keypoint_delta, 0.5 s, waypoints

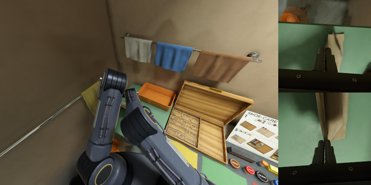R -43 645 429, 5 99 10, 50 -11 86, 2. L -221 645 536, 5 99 10, 49 -11 86, 3. Base. Head 15 45. Camera 736, 0 71 70, 100 0 0

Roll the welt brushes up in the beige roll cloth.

R499461500505500510509496517 L497462501511495516507500509 B500500500 E501500
